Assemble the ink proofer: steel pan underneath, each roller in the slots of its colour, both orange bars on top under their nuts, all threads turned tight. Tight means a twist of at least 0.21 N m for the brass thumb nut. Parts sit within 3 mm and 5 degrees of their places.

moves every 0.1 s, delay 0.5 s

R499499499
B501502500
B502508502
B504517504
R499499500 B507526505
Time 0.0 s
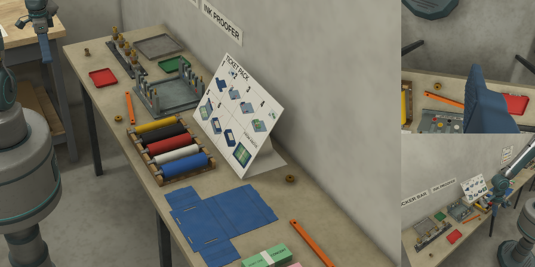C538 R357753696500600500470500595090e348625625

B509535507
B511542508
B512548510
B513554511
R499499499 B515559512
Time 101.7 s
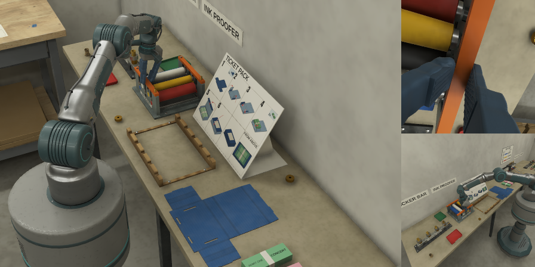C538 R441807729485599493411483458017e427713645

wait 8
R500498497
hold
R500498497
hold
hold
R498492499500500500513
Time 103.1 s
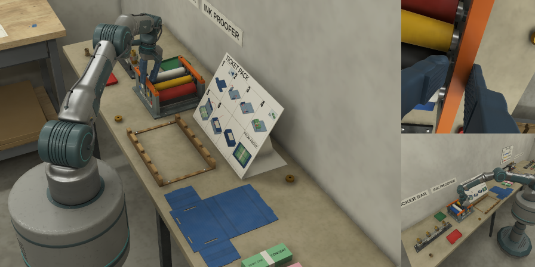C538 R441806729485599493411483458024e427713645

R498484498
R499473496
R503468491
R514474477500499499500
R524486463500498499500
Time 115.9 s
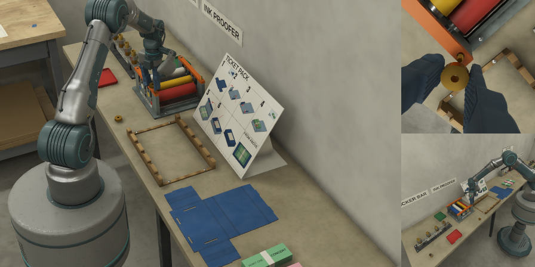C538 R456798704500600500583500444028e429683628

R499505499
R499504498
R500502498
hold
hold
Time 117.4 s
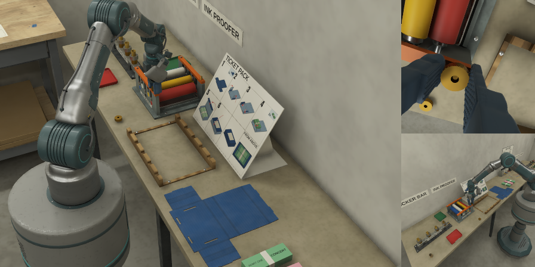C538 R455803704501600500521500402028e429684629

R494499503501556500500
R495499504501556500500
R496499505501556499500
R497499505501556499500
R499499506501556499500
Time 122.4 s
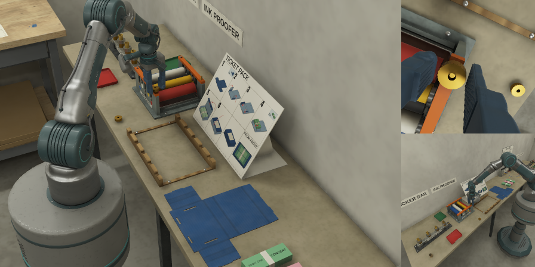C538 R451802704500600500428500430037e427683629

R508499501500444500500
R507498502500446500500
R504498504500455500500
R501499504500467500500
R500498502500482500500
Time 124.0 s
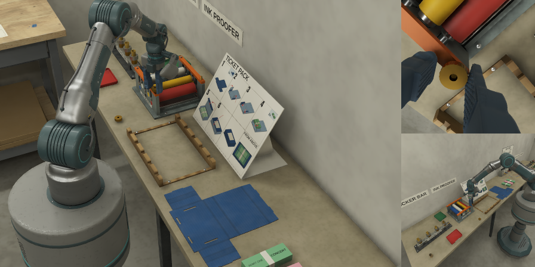C538 R457802705500600500582499443037e430686630

R493499498500556501495
R492499499501557500500
R493499501501556500500
R493499502501556500500
R494499503501556500500
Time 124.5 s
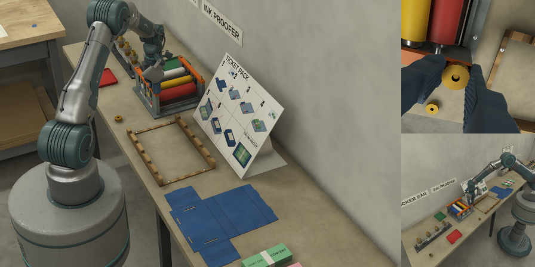C538 R455802704501600500521500402027e429684630

R495499504501556500500
R496499505501556500500
R497499505501556499500
R499499506501556499500
R500499506501556499500
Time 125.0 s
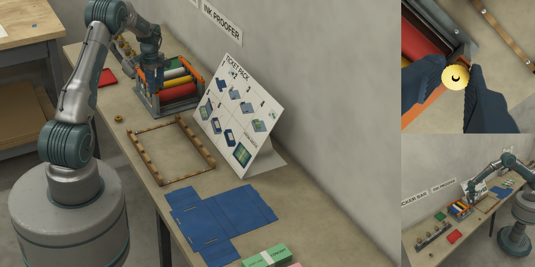C538 R452802705501600499425500434027e427685630

R502499505501556499500
R503499505501556499500
R504499504501557499500
R505499503501557498500
R506499501500556498500
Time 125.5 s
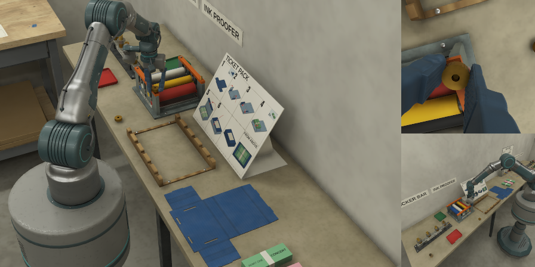C538 R451803709500600499409500541027e427687632

R506499500500556499500
R506499498501556499500
R506499497501556499500
R505499496500556499500
R504499495500556499500
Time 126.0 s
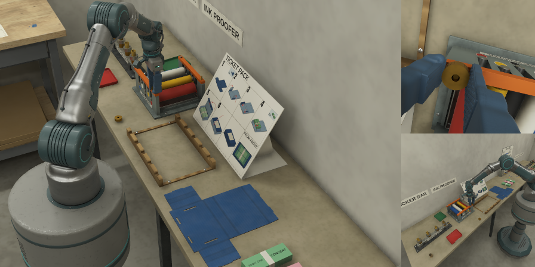C538 R453803711500600499481501598027e428689633

R503499494500556499500
R502499493500554499500
R501499494500545499500
R500499495500534499500
R500499497500519500500
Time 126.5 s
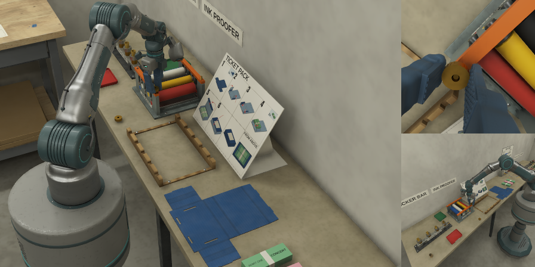C538 R457803710500600500575500566027e430689632

hold
hold
R502499500500490500510
R503499502500479500500
R503499504500466500500
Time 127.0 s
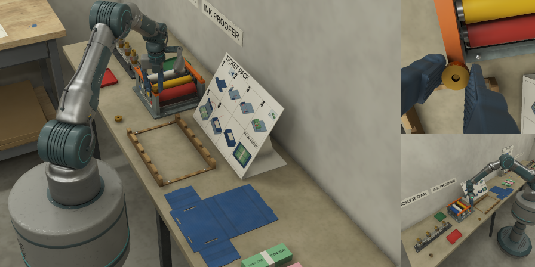C538 R458803707500600500600500491027e430687631

R499498505500455500500
R495498505500448500500
R494498505500445500500
R494498504500444500500
R493498503500444501500
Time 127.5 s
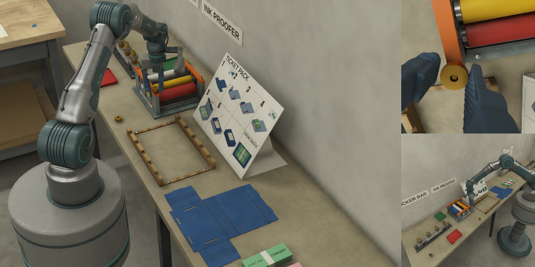C538 R458803708500600499600500509037e431689632

R491498501500444501500
R491498500500444501500
R491498498501444500500
R491499496501444501500
R492498493500444501500
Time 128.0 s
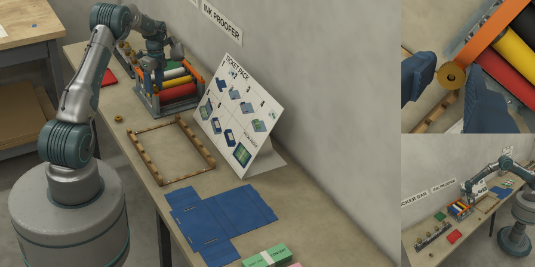C538 R456803712501600499547500588037e429690634

R493499493500444500500
R495499492500444500500
R496498490499444500500
R498498490499444501500
R499498490499444501500
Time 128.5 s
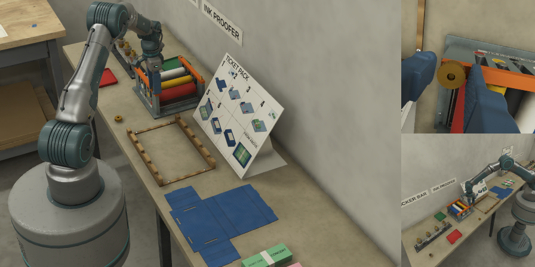C538 R452803711500600500447500585037e427688633

R502499490500444501500
R504498491500444500500
R505498491500444500500
R506498493499444500500
R507499494499444500500
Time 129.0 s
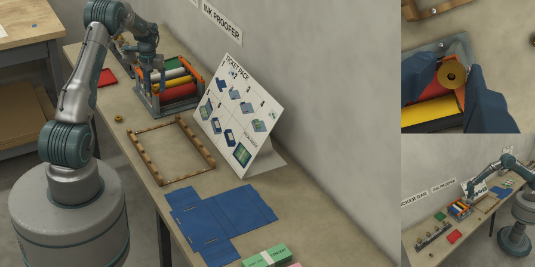C538 R450803707500600500400500496037e426685631

R507499496499444500500
R508499498500444501500
R508498500500444501500
R508498501500444500500
R506498503500446500500
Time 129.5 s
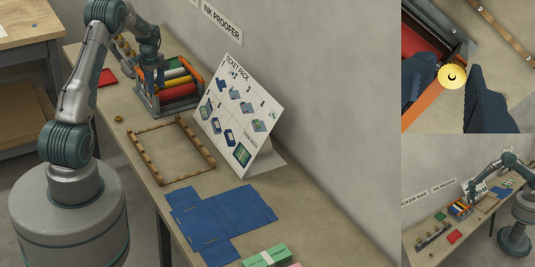C538 R453803703501600500464500407037e428683629

R504498504500455500500
R502499503500467500500
R500499501500482499500
hold
hold
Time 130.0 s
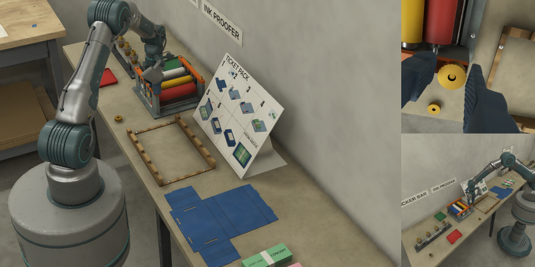C538 R457803704500600500554500416037e430685629

hold
R498498499500509500485
R497498498500520500500
R495498496501534500500
R494498495501545500500
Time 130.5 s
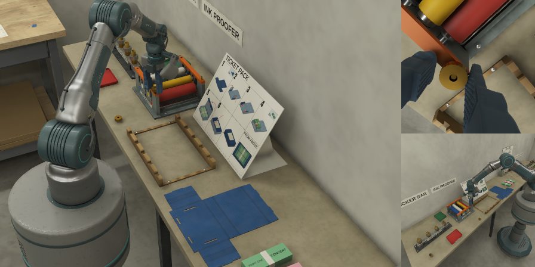C538 R457803705501600499583499444037e430686630

R494498496500551500500
R493498496500555500500
R492498498500556500500
R492498499500556500500
R492498501501556500500
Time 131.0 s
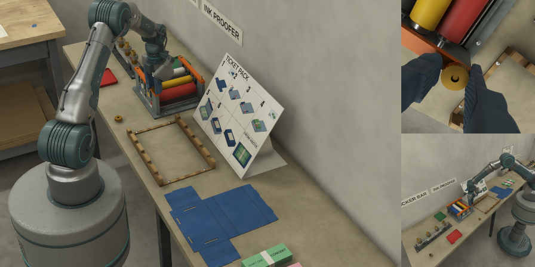C538 R456803705501600500557500418027e429685630

R493498502501556500500
R494498504501556500500
R495498505501556500500
R496498505501556499500
R497498506501556499500
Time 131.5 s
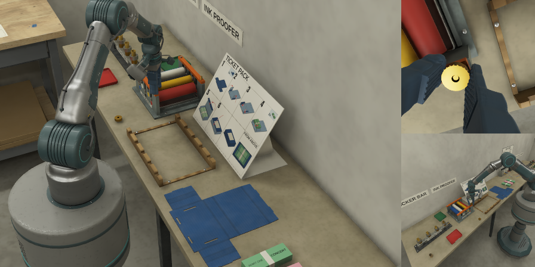C538 R453803704501600499449500414027e428684630

R499498506502556499500
R500498506502556499500
R502498506501556499500
R503498505501556499500
R504498504501556499500
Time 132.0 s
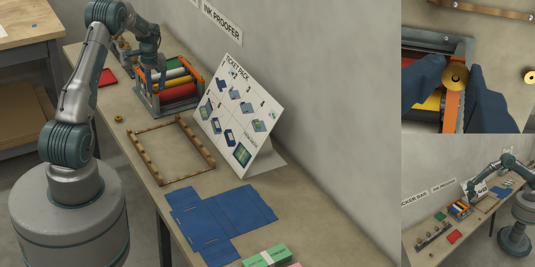C538 R451803707500600499400500490027e427686631

R505498503501556499500
R506498502501557499500
R507498500500557499500
R507498499500556499500
R506498497500556499500
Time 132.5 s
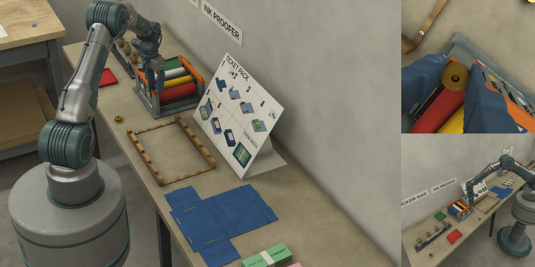C538 R452803710500600499442501581027e428688633

R506498496500556499500
R505498495500556499500
R504498494500556499500
R503498493500554499500
R501498494500545499500
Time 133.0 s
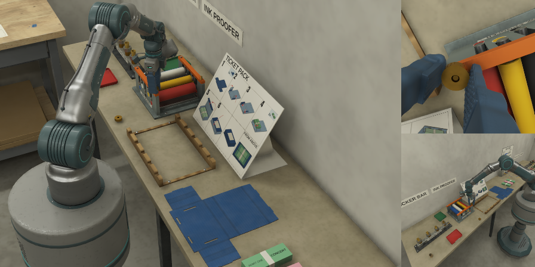C538 R455803711500600500542500591027e430689633

R500498495500533499500
R500498496500518499500
hold
R500498498500501500500
hold
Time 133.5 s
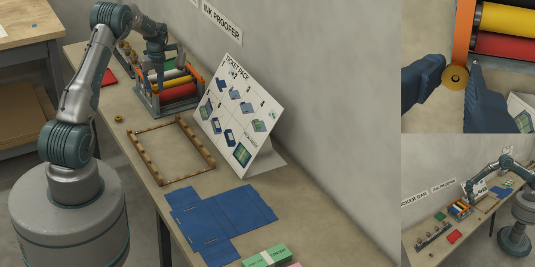C538 R457803708500600500599500512027e430688631

hold
R502498500500491500510
R503498501499479500500
R503498504500466500500
R500499505500455500500
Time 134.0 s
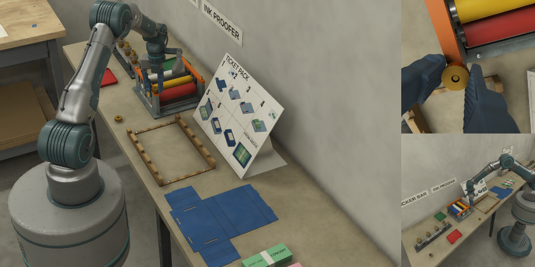C538 R458803707500600500599500489027e430687631

R496499506500448500500
R493499506500445500500
R493498504500444500500
R492498502500444500500
R491498501500444501500
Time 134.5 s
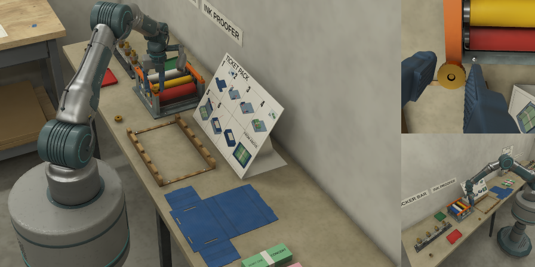C538 R458803710500600500590500544037e431689632

R491498500500444501500
R491499498500444501500
R491498496500444500500
R492498494500444500500
R493498492500444501500
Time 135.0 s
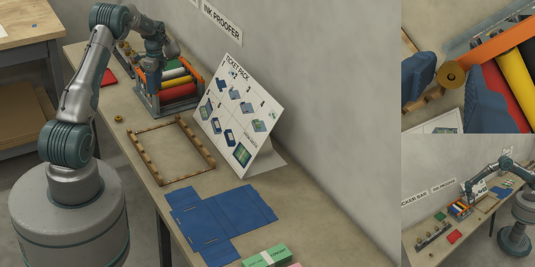C538 R455803712501600499517500599037e429690634

R495499491500444501500
R497498491500444501500
R498498490499444500500
R500499490500444500500
R501499490500444501500
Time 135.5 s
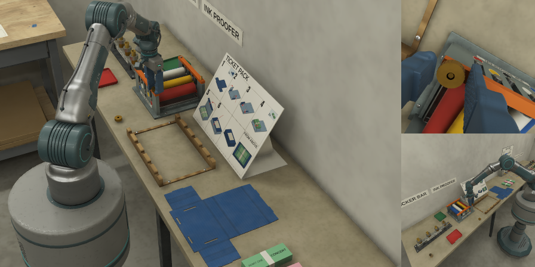C538 R450803710501600500423501564037e427688633

R503498490499444501500
R505498492499444500500
R506498493500444500500
R507498494500444500500
R508499496499444500500
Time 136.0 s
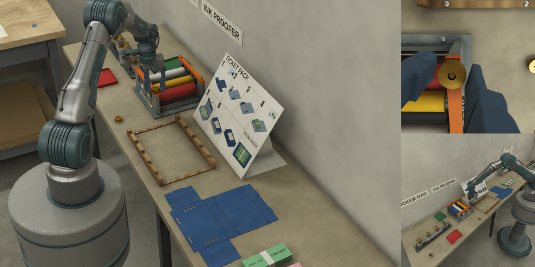C538 R450803706500600500406500465037e426684630

R508499498499444500500
R508499500500444500500
R508498501500444500500
R507498503500446500500
R504498504500455500500
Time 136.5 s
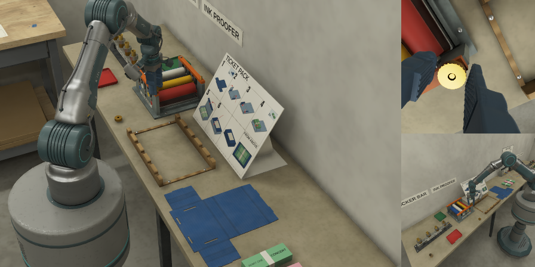C538 R454803703501600500484500401037e428683629

R501499503500467500500
R499498501500482500500
hold
hold
R500499499
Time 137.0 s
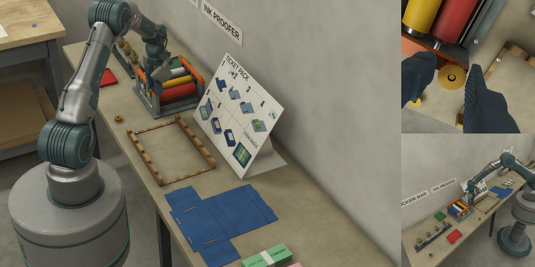C538 R458803705500600500573500432037e430685630

R500499499500502500485
R498499498500509500500
R496499497500520500500
R495498496500533499500
R495498495500544499500
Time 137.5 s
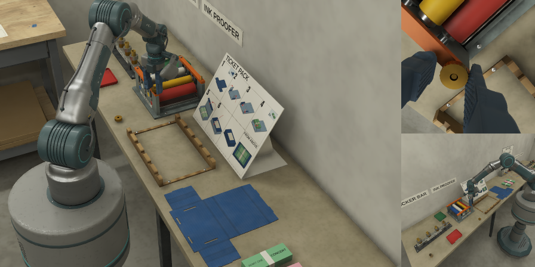C538 R457803706500600500583500444037e430686630

R493498496501551500500
R493498496501555500500
R492498498500556500500
R492498499500556500500
R492498501501556500500
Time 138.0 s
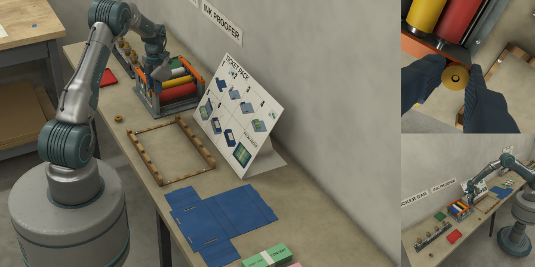C538 R456803704501600500540499408027e429685630

R493498502501556500500
R494498503501556500500
R495498504501556500500
R496498505501556500500
R497498506501556499500
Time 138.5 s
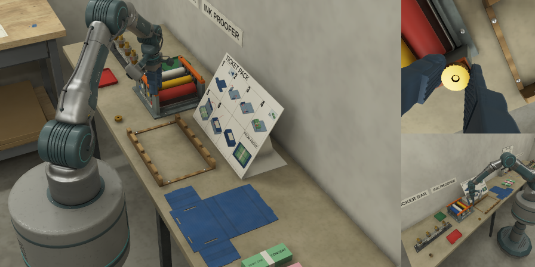C538 R453803704501600499449500414027e428684630

R499498506501556499500
R500498506501556499500
R502498506501556499500
R503498505501556499500
R504498504501557498500
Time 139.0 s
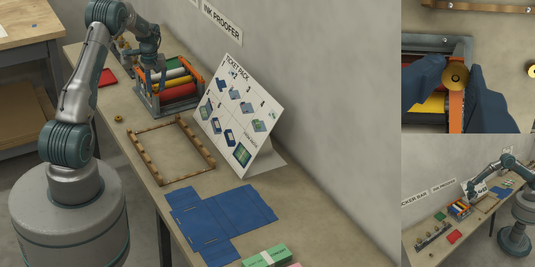C538 R451803707500600499400500501027e427686632

R505498503501557498500
R506498501501556499500
R506498500501556499500
R506498499500556499500
R506498497500556499500
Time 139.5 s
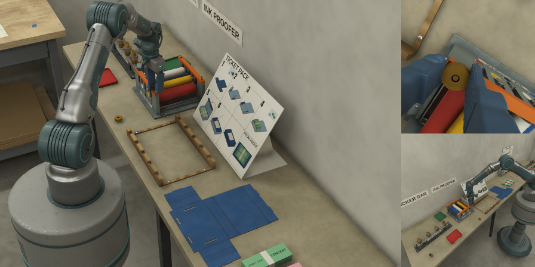C538 R452803710500600499451501587027e428689633

R505498496500556499500
R505498495500556499500
R503498493500556499500
R502498493500554499500
R501498493500545499500
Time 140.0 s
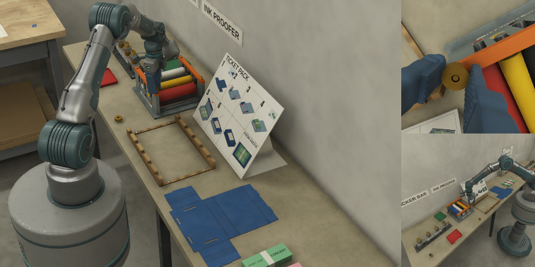C538 R456803710500600500560500580027e429689633

R500498495500534499500
R500498496500518499500
R500498498500506500500
hold
hold
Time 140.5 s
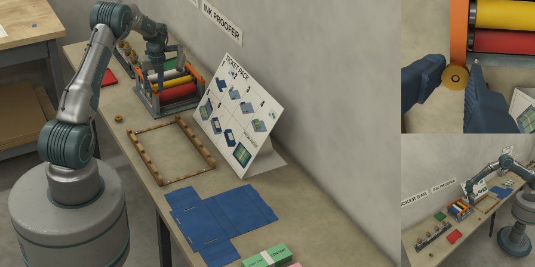C538 R457803708500600500600500505027e430688632

R502498500500490500510
R503498501500479500500
R503498504500466500500
R500499505500455500500
R495499506500447500500
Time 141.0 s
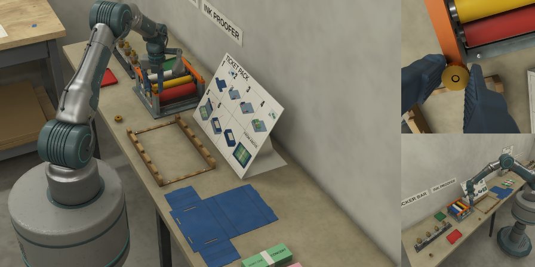C538 R458803707500600500599500489027e430687631

R493499505500444500500
R493498504500443500500
R492498503500443500500
R491498501500443501500
R491499499500443501500
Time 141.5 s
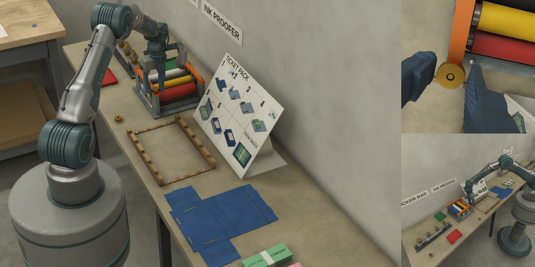C538 R458803710500600500584500554037e430690633

R491499497500444500500
R491498495500444500500
R492498494500443501500
R494498493500443501500
R495499491500443501500
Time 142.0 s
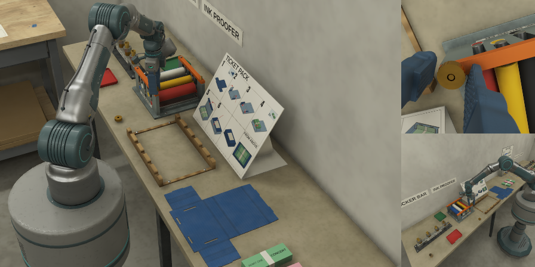C538 R454803712500600500493500600037e428690634

R496498490500443500500
R498498490500443500500
R500498490499443500500
R503499490499444500500
R504498491499446501500
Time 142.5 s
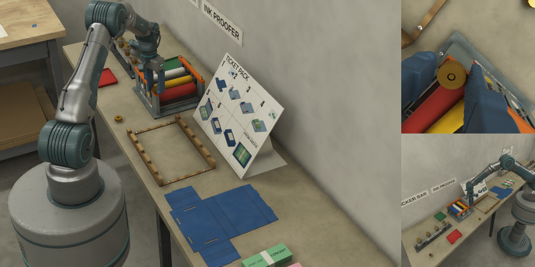C538 R450804709500600500406500533037e426687632

R504498494500455501500
R504498496500466500500
R502499498500481500500
hold
hold
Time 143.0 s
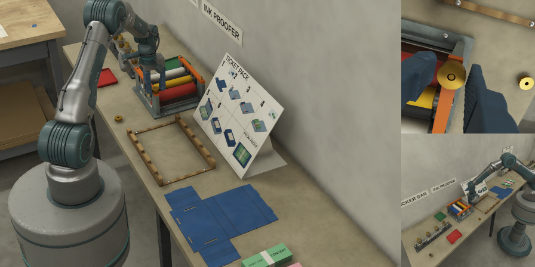C538 R451803705500600500418500443037e427684630

hold
R499498500500510500485
R498497502500522500500
R497498504500536499500
R496498504500547499500
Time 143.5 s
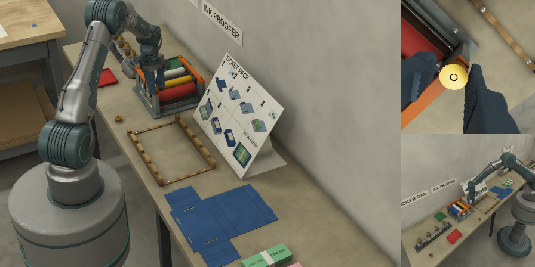C538 R452803704500600500440500420037e427684630

R497498505501553500500
R498498505501557500500
R499498506501558499500
R500498506501558499500
R502498505501558499500
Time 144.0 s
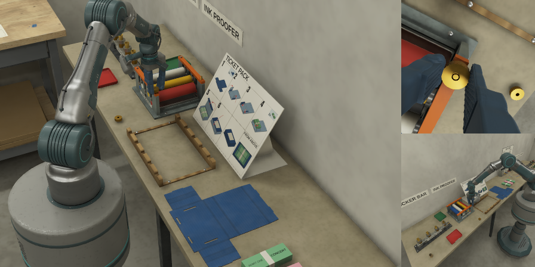C538 R451803706501600499409500458027e427685631

R503498505501559499500
R504498504501559499500
R505498503501558499500
R505498501500558499500
R505498500500557499500
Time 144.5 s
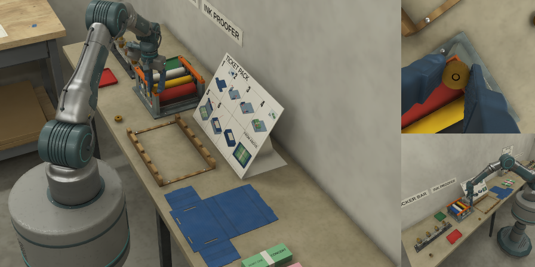C538 R451803710500600499420500560027e427688633

R505498499500551499500
R504498499500544499500
R502498499500534499500
R501498499500525499500
R501498499501520499500
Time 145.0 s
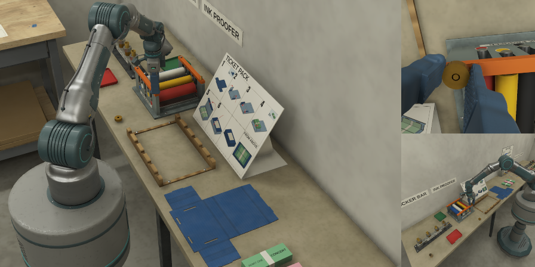C538 R455803711500600500516500599027e429690633

R501498499501519500500
R501498499501519500500
R501498499500518500500
R499498499500496500500
hold
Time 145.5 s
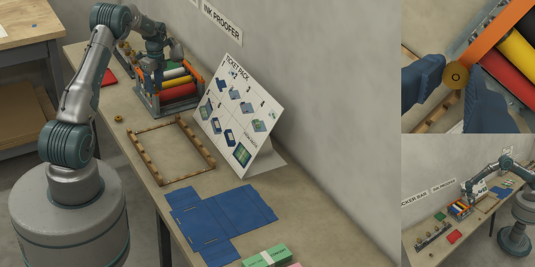C538 R456803710500600499568500573027e430689633

R500498498
hold
hold
R501498497500503501500
R502498497500505501500
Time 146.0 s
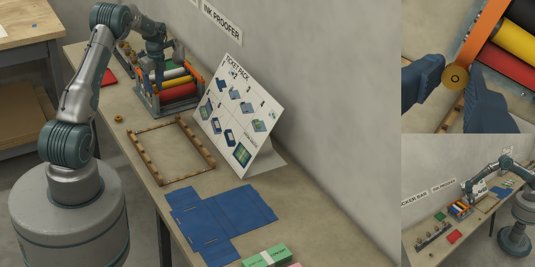C538 R456803710501600500575500566027e430689633

hold
R502498497500502500500
hold
hold
R502498497500502500500
R502498497500504500500
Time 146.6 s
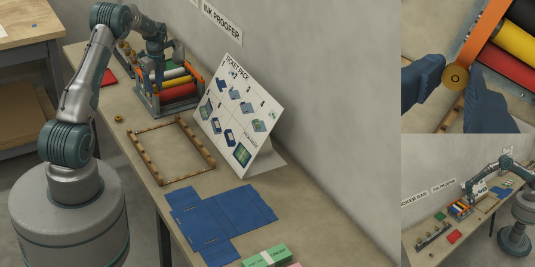C538 R457803710500600500578500563027e430689633

hold
hold
R502498497500502500500
R502498497500504500500
hold
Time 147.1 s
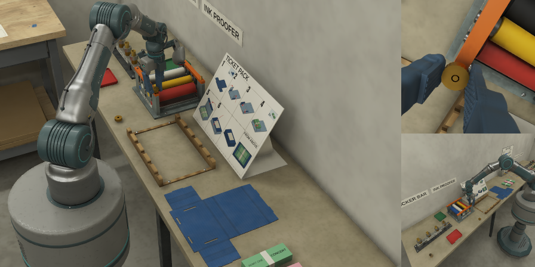C538 R457803710500600500579500561028e430689632

hold
R501498497499502500500
R501498497499504500500
hold
hold
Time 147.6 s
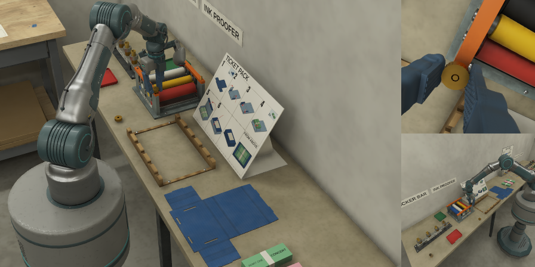C538 R457803710500600501582500558028e430689632

R501498498500501500490
hold
hold
R501498498500502500500
R501498498500503500500
